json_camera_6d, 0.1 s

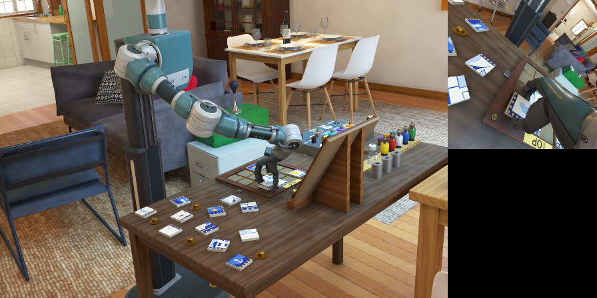R 161 125 1916, 6 94 35, -69 -21 69, 50, tips 15 13 124, 24 78 125, 6 78 125, -10 42 56, -22 41 51. Base. Camera 1605, -7 -94 -34
{"arm": {"position": [0.161, 0.125, 1.916], "rotation": [-0.719, 0.285, -0.634, -0.692, -0.209, 0.691], "gripper": 0.050, "thumb": [0.015, 0.013, 0.124], "index": [0.024, 0.078, 0.125], "middle": [0.006, 0.078, 0.125], "ring": [-0.010, 0.042, 0.056], "little": [-0.022, 0.041, 0.051]}, "base": [0.000, 0.000, 0.000]}

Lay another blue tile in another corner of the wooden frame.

{"arm": {"position": [0.161, 0.128, 1.917], "rotation": [-0.720, 0.286, -0.632, -0.690, -0.206, 0.694], "gripper": 0.036, "thumb": [0.016, 0.027, 0.123], "index": [0.023, 0.072, 0.124], "middle": [0.007, 0.070, 0.123], "ring": [-0.010, 0.042, 0.056], "little": [-0.021, 0.041, 0.051]}, "base": [0.000, 0.000, 0.000]}
